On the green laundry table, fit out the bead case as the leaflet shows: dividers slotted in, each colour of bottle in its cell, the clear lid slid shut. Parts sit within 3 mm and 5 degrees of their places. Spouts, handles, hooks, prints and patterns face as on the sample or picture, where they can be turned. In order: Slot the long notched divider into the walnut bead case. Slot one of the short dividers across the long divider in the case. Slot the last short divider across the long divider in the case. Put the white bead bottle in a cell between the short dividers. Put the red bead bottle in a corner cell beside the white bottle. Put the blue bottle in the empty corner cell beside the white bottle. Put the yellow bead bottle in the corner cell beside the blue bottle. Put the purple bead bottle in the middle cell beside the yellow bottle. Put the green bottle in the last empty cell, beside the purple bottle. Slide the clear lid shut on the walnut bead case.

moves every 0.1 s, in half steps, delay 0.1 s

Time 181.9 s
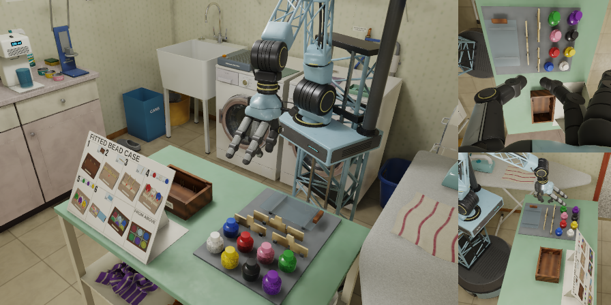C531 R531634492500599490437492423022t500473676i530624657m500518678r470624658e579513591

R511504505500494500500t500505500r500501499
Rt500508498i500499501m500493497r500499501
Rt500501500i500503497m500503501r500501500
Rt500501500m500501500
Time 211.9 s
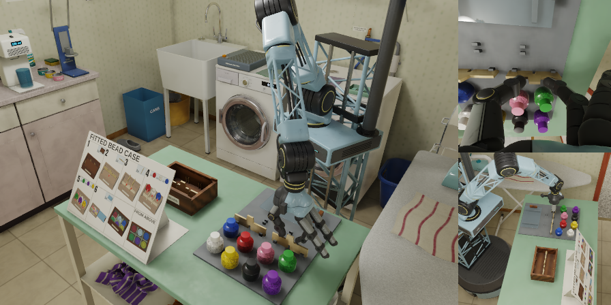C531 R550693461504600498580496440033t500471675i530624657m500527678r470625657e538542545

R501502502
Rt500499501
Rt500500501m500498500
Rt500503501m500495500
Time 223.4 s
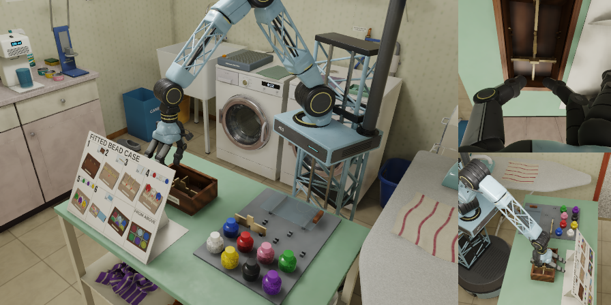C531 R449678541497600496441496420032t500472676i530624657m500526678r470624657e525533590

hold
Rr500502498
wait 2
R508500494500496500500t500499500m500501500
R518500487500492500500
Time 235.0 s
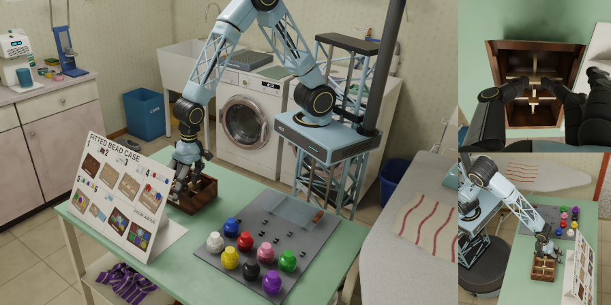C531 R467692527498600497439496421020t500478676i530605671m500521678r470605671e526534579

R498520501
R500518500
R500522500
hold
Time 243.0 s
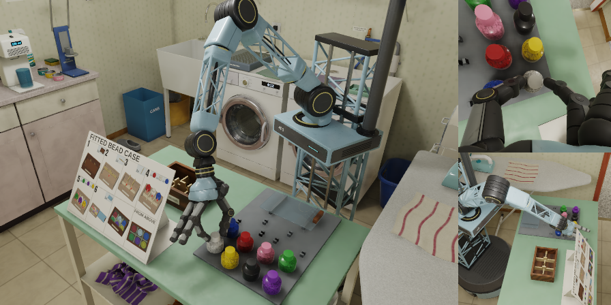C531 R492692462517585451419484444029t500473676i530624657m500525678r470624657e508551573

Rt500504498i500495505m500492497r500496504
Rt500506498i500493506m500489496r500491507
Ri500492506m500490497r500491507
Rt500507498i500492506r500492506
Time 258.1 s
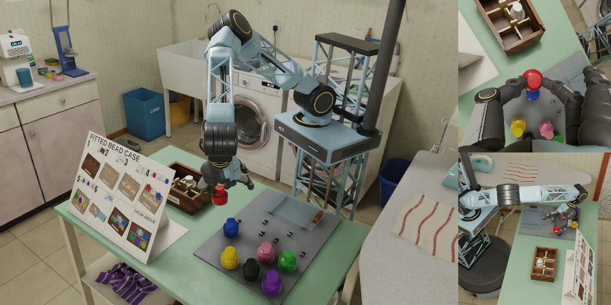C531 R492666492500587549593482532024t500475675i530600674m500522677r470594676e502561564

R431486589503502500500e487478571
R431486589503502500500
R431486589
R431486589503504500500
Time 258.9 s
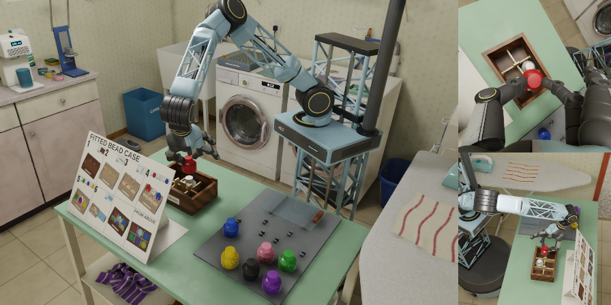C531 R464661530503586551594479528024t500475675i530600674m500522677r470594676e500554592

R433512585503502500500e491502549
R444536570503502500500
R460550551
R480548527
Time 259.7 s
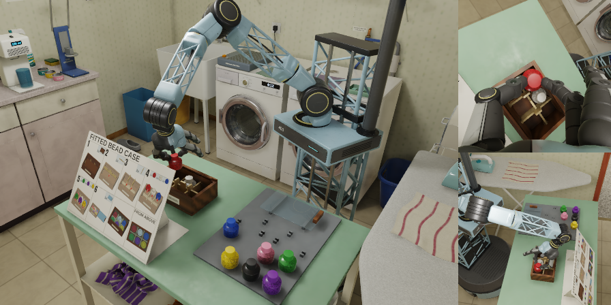C531 R451672546504585552594479527024t500475675i530600674m500522677r470594676e495558600

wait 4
R500498500
hold
hold
R502508499500504500500t500506499i500498500m500492498
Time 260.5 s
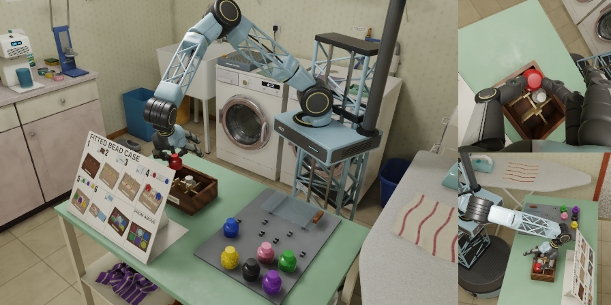C531 R451672546504585552594479527024t500475675i530600674m500522677r470594676e495558600

R502518499t500505499m500493498
R500534500500504500500t500504499i500498500m500494498r500501500
R500546500r500503499e479528498
R500554500i500501500m500495498r500505498
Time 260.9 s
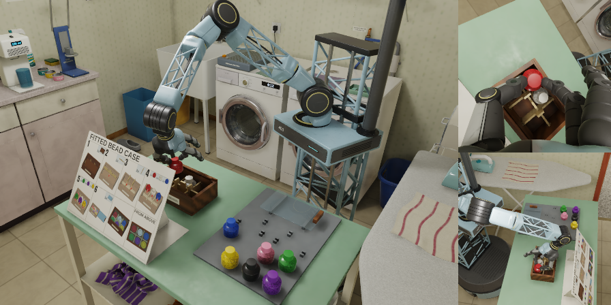C531 R452679546506585552595479524025t500474676i530597675m500523678r470595676e492562600

R500554500t500503499i500503499r500505498
R502542499i500504498m500495499r500505498
R502532499i500504498r500504498
R500522500i500504498r500504498
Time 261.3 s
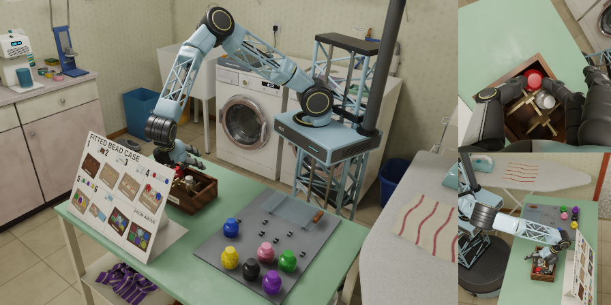C531 R452688546506585552595479524025t500474676i530601673m500523678r470601673e489567598

R501516502
R500508500
Ri500502499r500502499
hold
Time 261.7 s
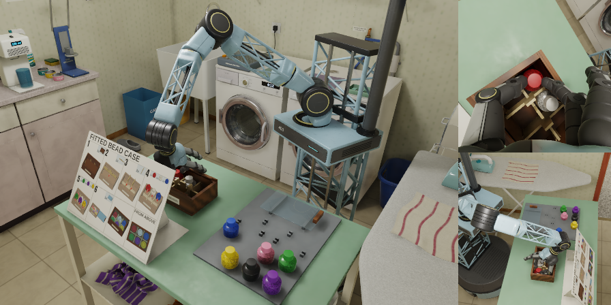C531 R452691546506585552595479524025t500474676i530604672m500523678r470604672e488568598

hold
R498500501t500501499m500498499
R496502501t500499500i500499500m500499500r500499500
Rm500501500
Rm500501500
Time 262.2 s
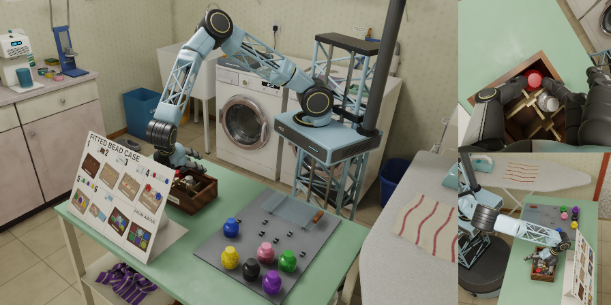C531 R451691546506585552595479524026t500474675i530604672m500524678r470604671e488568598

Rt500498500m500501500
Rt500499500
R500498497r500499501
R503496493
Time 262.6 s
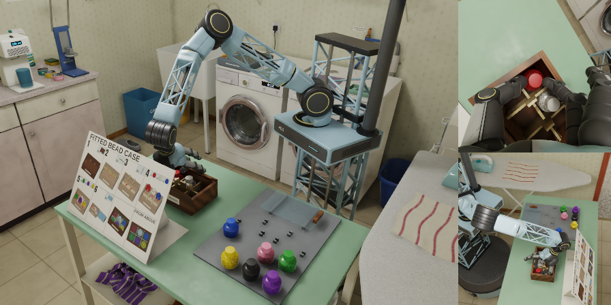C531 R451691546506585552595479524029t500473675i530604672m500525678r470604671e488568598

R503488488
R504478485
R503464488
R504452492i500507496m500501500r500507496e514480505
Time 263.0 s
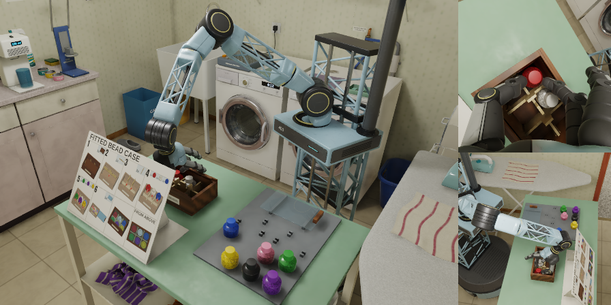C531 R452688544506585552595479524029t500473675i530604672m500525678r470603672e489566596

R502454496i500514491r500514491
R499464498i500516489r500516489
R500482500t500499501i500512491r500513490
R500494500i500508493r500508493
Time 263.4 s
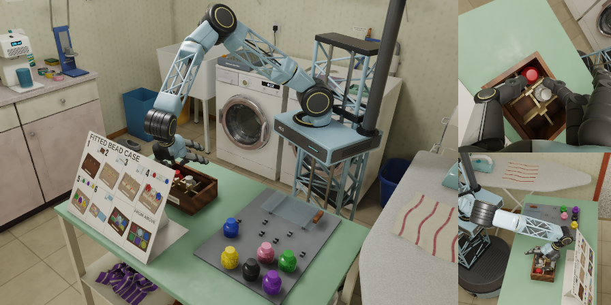C531 R452679543505585552595479524030t500473675i530617663m500526678r470617663e492563597

Ri500505496r500505495
Rr500503497
Ri500502499
hold
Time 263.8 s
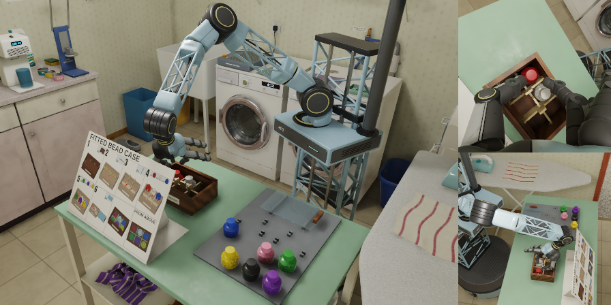C531 R452679543506585552595479524031t500472676i530624657m500526678r470623657e492563597

hold
hold
R507500493t500497500m500503500r500501500
R518500484t500496500m500504500
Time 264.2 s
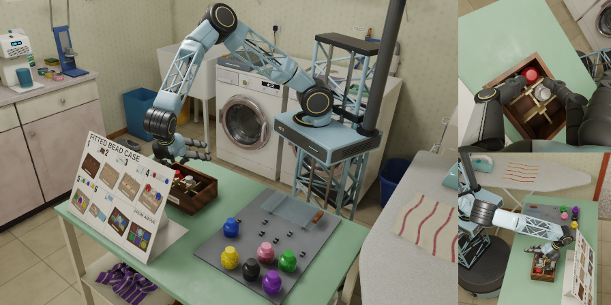C531 R452679542506585552595479524032t500472676i530625657m500527678r470625657e492563597

R537500466500502500500
R554500451500504500500
R569500438500504500500e506500461
R576502431500504500500e506504456
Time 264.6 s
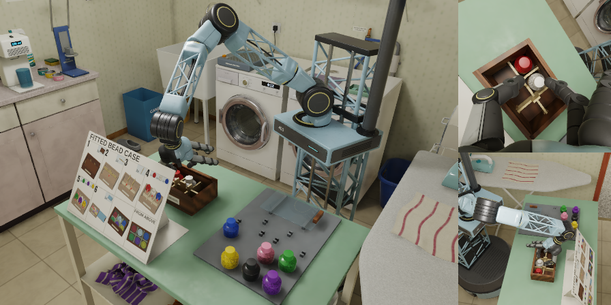C531 R462679533506585552595479522038t500468676i530624657m500530678r470625657e493562591

R581502427500504500500e507504451
R578502424500506500500e509504444
R578500424500508500500e509508441
R574500422500508500500e509512441
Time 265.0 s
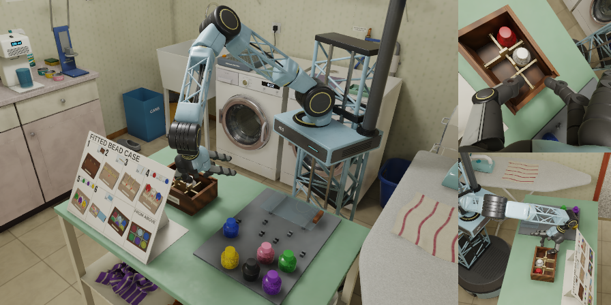C531 R479680517508585552596480518039t500468676i530624657m500530678r470625657e495563579

R572500419498508501500e510514439
R568500416498508501500e512516435
R564500414498510501500e512520432
R559498411500512500500e515526428
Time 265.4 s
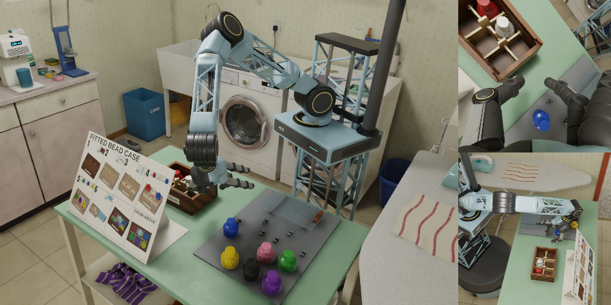C531 R493680499510585551597481512039t500468676i530624657m500530678r470625657e497566565

R553498405501514502500e516530427
R545498406500514503500
R536500413500514503500
R527504424498514501500
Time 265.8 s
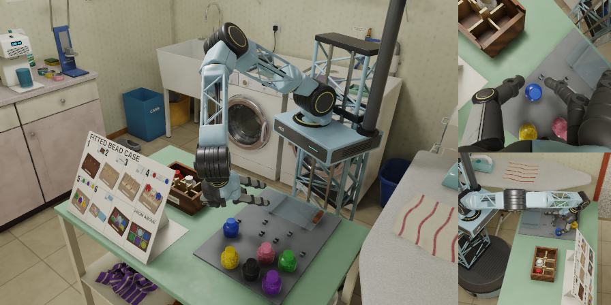C531 R502679480514585551599483502039t500468676i530624657m500530678r470625657e501573550

R515510449498510501500
R508514474
R501510492
R500504497500500500500
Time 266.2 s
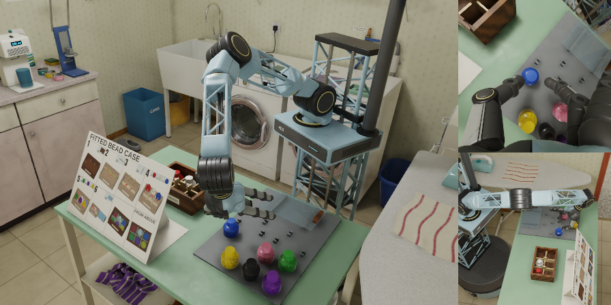C531 R504681472515585550599484498039t500468676i530624657m500530678r470625657e502577544

hold
hold
hold
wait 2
R499510506
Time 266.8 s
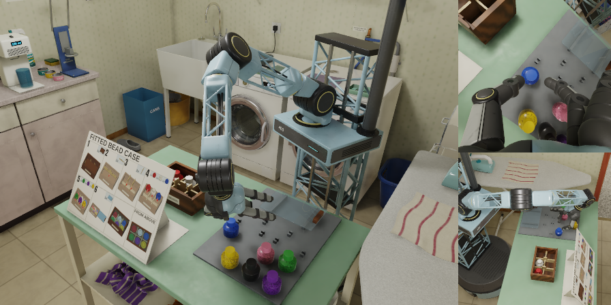C531 R504681472515585550599484498039t500468676i530624657m500530678r470625657e502577544

R499520508
R499534513
R499540513
R499538513e486516505
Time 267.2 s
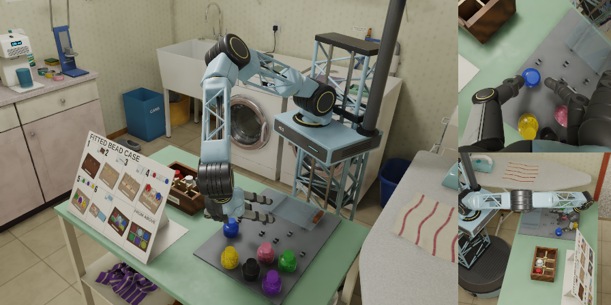C531 R504688474516585550599483498039t500468676i530624657m500530678r470625657e501579544

R498526511e487512507
R499514506
hold
hold
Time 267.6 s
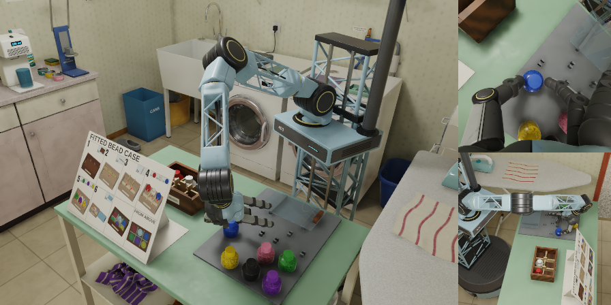C531 R504692476515585550599484498039t500468676i530624657m500530678r470625657e499581544

hold
Rt500503500m500497500
Rt500506500m500494500
hold
Rt500506500m500494500
Rt500506500m500494500
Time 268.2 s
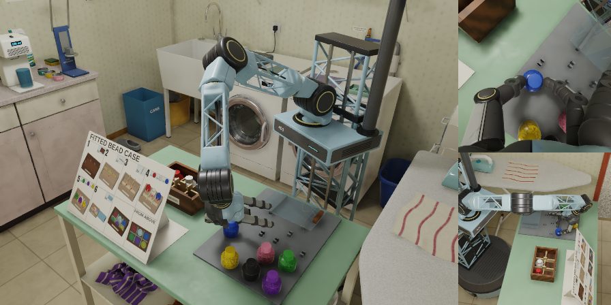C531 R504691476515585550599484498029t500473676i530624657m500525678r470625657e499581544

Rt500502499m500497499
Rt500504498i500498501m500493497r500498502
Rt500507497i500494505m500489496r500494505
Rt500508497i500492506m500488496r500492507
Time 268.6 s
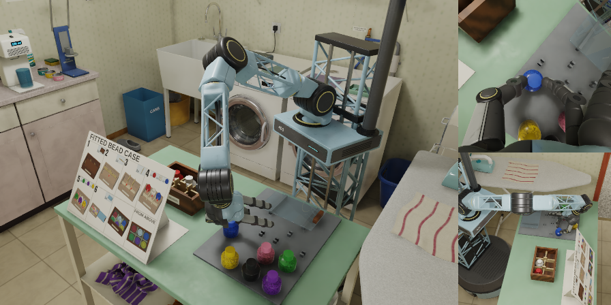C531 R504691476515585550599484498025t500474676i530623659m500523678r470624658e499581544

Rt500509497i500492506m500488496r500492506
Ri500492506r500492506
Ri500492505r500492506
Ri500492505r500492505
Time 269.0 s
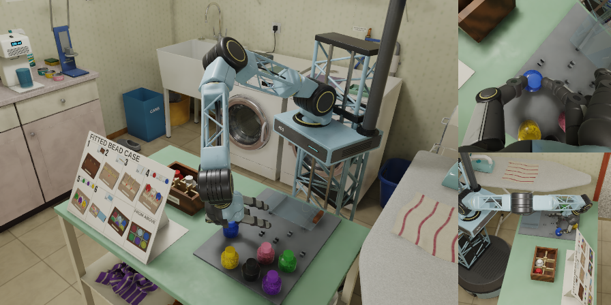C531 R504692476515585550599484498024t500475676i530613666m500523678r470614666e499581544

R500496500i500492505r500492505
R500486500i500492505r500493504
R500472503i500492505r500492504
R500450507500504500500i500491504r500493504
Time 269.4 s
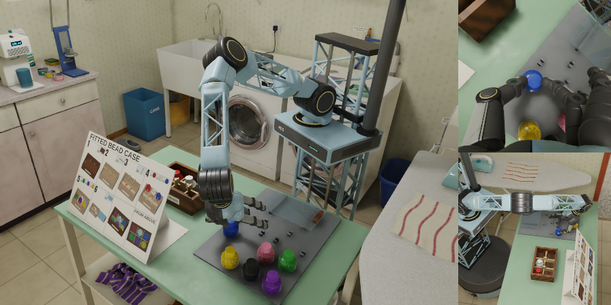C531 R504690476515585550599484498024t500475676i530604672m500523678r470605671e500579545

R502436513500510500500i500493504r500494503
R504446529500522500500i500495502r500495502
R503472545502532499500
R497488554502538499500i500498501r500497501
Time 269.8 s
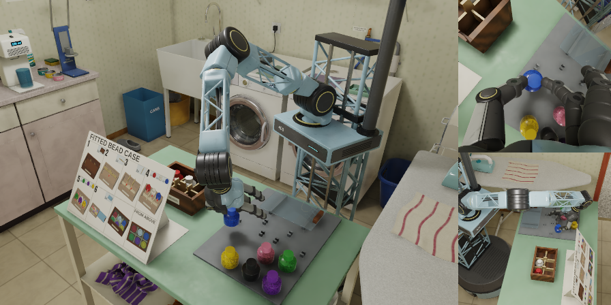C531 R505679480520585548598484487024t500475676i530596676m500523678r470597675e500571553

R490490554502538499500
R485488555502538499500e482480564
R480488554500538497500e483480569
R474488556500538497500
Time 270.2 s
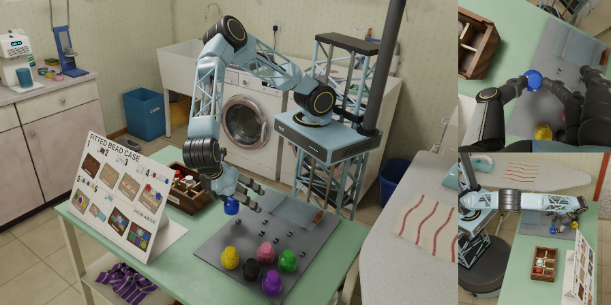C531 R503677491533585541591484461024t500475676i530595676m500523678r470595676e498566566

R471488555502538499500
R467488556502538499500
R462488557500538497500
R459486556500538497500
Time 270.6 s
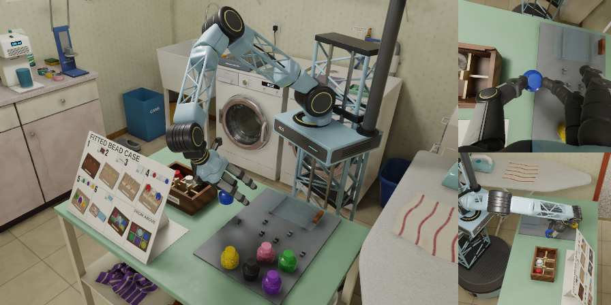C531 R497675502544584531576484438024t500475676i530595676m500523678r470595676e497560580

R457488556500538497500
R454488556502538499500
R453486558502538499500
R451486558502538499500
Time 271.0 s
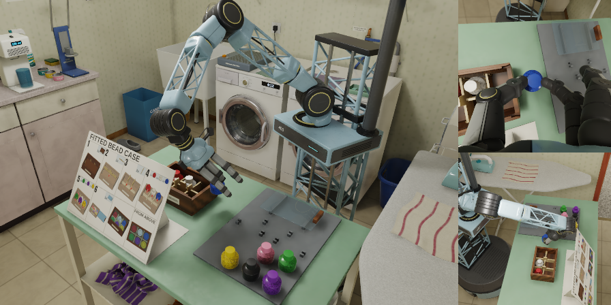C531 R489672514551584518556483419024t500475676i530595677m500523678r470595676e497556593

R449488556500536497500e501490563
R451494552500534497500e499496557
R458498548502530499500e501496549
R470504534502520499500e501498532
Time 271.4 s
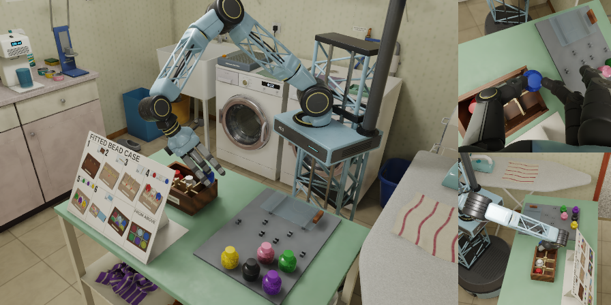C531 R479670525556583504533483407024t500475676i530595677m500523678r470595676e498554605

R483510517500512500500
R492510506
hold
hold
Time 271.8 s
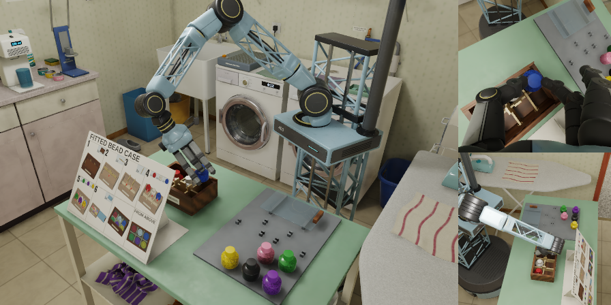C531 R476672529556583500525483405024t500475676i530595677m500523678r470595676e497555607

hold
hold
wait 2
R502508499501502502500t500507498m500490497
R503520500501504502500t500506498m500491497
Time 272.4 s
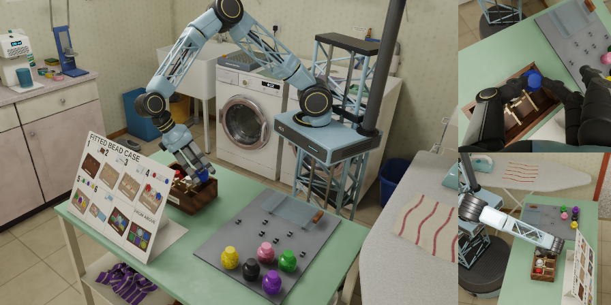C531 R476672529556583500525483405024t500475676i530595677m500523678r470595676e498555607

R503536500t500505499i500501499m500492498
R500548500i500503499r500502499
R500554500i500504498m500493498r500504498
R499554498t500505499i500505498r500505498
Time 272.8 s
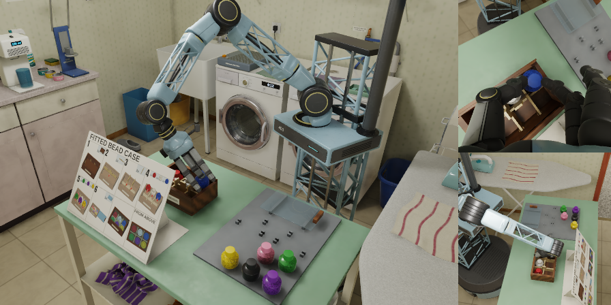C531 R476682529556583500524484404025t500475676i530597675m500523678r470597675e494559606

R500546500i500505497r500505498
R500534500t500504499i500505497m500494498r500504498
R500522500r500503498
R500514500i500503498r500503498
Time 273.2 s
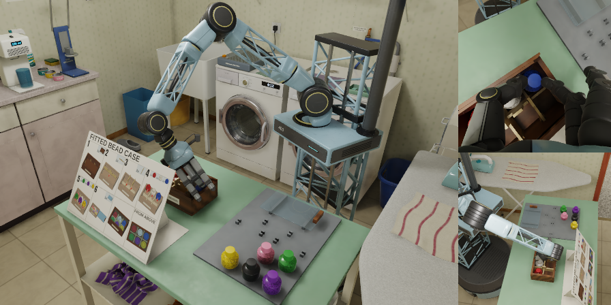C531 R476690529556583500524484404025t500475676i530602672m500523678r470602673e491563605

hold
R500502500
Ri500502499r500502499
hold
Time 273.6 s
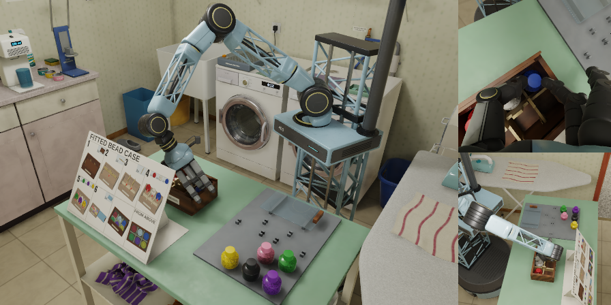C531 R476691528555583500524484404025t500475676i530604671m500523678r470604671e491564604

Rt500503499m500495499
Rt500501500i500499500m500498500r500499500
Rt500499500m500501500
hold
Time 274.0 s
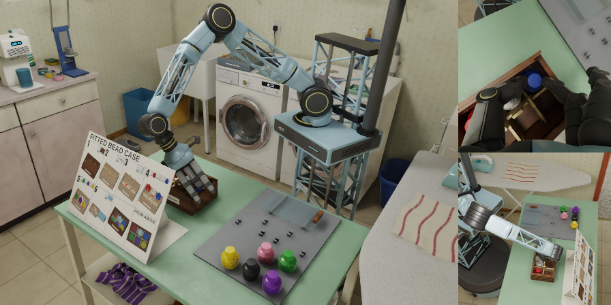C531 R476691528555583500524484404026t500474676i530604671m500524679r470604671e491564604

R500500500t500499500m500501500
Rt500499500m500501500
Rt500498500m500502500
Rt500498500
Ri500504498r500504498
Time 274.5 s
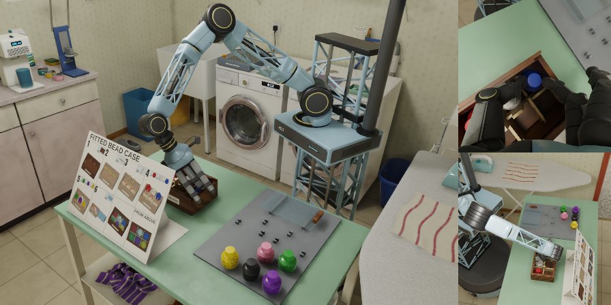C531 R476691528555583500524484404030t500472677i530604671m500525679r470604671e491564604

Ri500510494r500510494
Rt500500499i500512493r500512492
Ri500511492r500512492
Ri500510493r500510493
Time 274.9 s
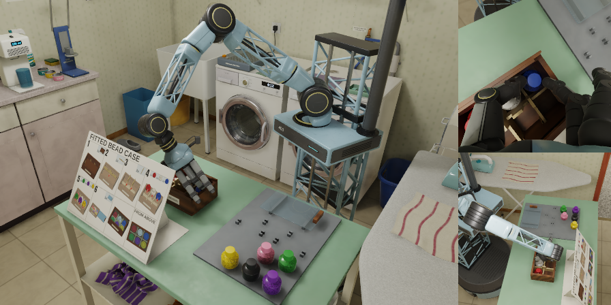C531 R476691528555583500524484404031t500472676i530615664m500526679r470615664e491564604

Ri500509493r500507495
R498500501r500506495
R496498501
R492496499
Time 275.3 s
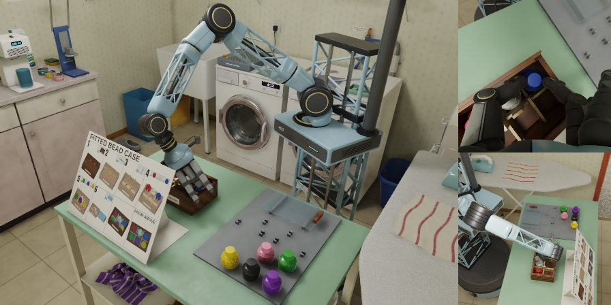C531 R475691529555583500524484404031t500472676i530624658m500526679r470623658e491564604

R489488495
R486480495
R488464497
R492452499
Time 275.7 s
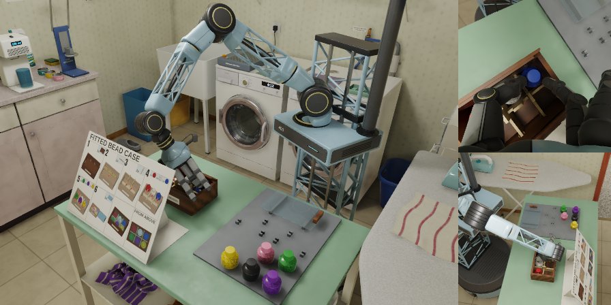C531 R473687528555583500524484404031t500472676i530624657m500526679r470624657e491563604

R497452500
R500464500
R500482500
hold
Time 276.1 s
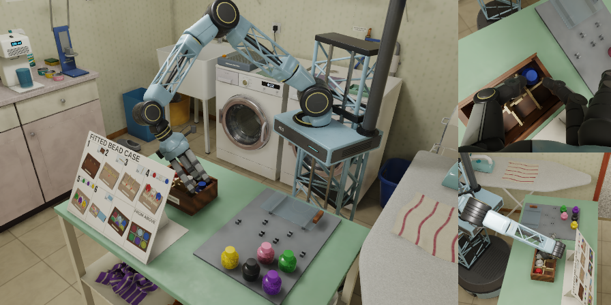C531 R472679528555583500524484404031t500472676i530624657m500526679r470624657e494559605

hold
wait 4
R507494493500502500500t500497500m500503499
R514490482500504500500t500496500m500504499
R532488462500508503500m500504500e511488492
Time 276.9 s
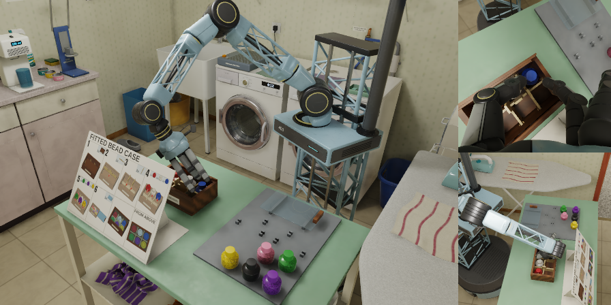C531 R473678527555583499523484404033t500471676i530624657m500527678r470624657e495558604

R546492444500512503500
R559492428499516506500
R565492416499518506500
R567492412498518504500
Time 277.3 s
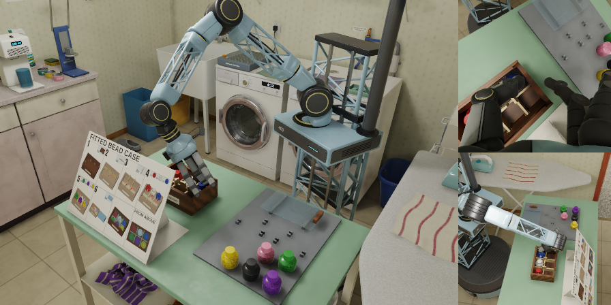C531 R483677514552585495515485402039t500468676i530624657m500530678r470624657e499554599

R564492412498520504500
R559492408498520504500
R554494404499520506500
R546498400499522506500
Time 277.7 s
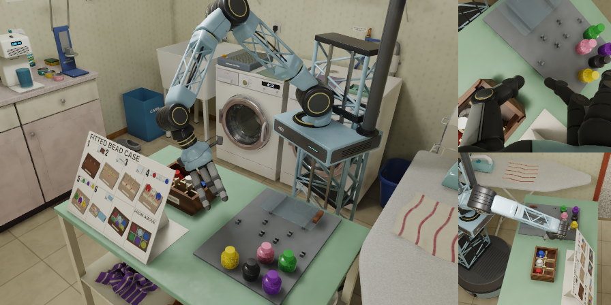C531 R496675495549586488502485401039t500468676i530624657m500530678r470624657e503551589

R538498399497522507500
R527498394496522505500
R516500389497524507500
R502504390499524506500
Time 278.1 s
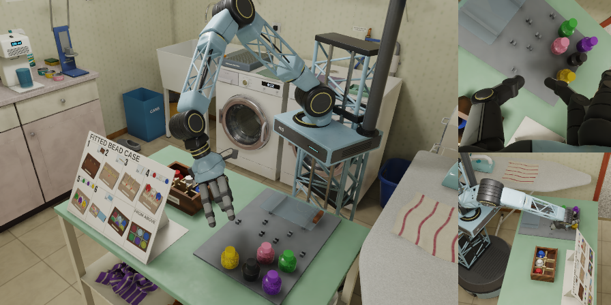C531 R502675473543588480487485402039t500468676i530624657m500530678r470624657e507551575

R492506393499522506500
R484516406499520506500
R484524423498516504500
R488528452498510504500
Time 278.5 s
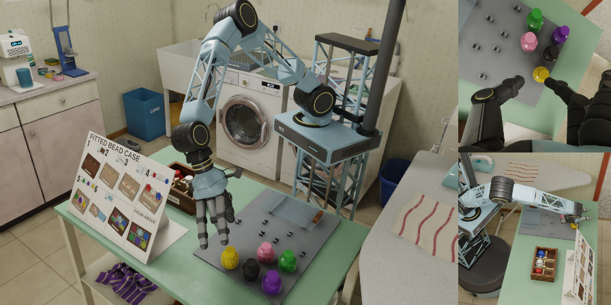C531 R500678452536590475473485405039t500468676i530624657m500530678r470624657e508557561

R492526479
R495516494
R499506498498502501500
hold
